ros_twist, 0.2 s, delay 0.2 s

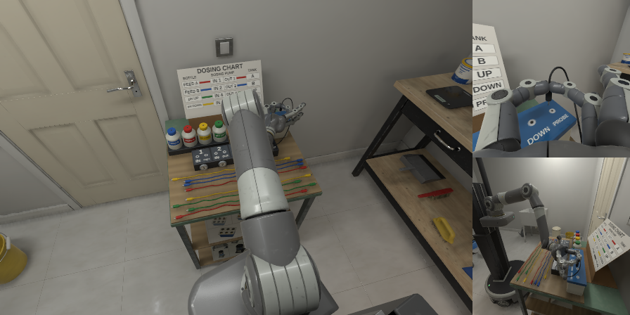R 708 -496 969, 60 -79 11, -80 -61 0, 0, tips 0 -15 158, 30 95 176, 0 5 161, -30 95 176. Base. Head -28 50. Camera 8 120 1665, 57 -29 -77, -46 -89 0

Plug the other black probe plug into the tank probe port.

twist: {linear: {x: 0.006, y: -0.018, z: -0.039}, angular: {x: 0.00, y: -0.01, z: 0.04}}
gripper: {position: 0.000}
thumb: {thumb_x: 0.000, thumb_y: 0.000, thumb_z: 0.000}
index: {index_x: 0.000, index_y: 0.000, index_z: 0.000}
middle: {middle_x: 0.000, middle_y: 0.000, middle_z: 0.000}
ring: {ring_x: 0.000, ring_y: 0.000, ring_z: 0.000}
cmd_vel: {linear: {x: 0.000, y: 0.000}, angular: {z: 0.00}}
head: {pan: 0.00, tilt: 0.00}
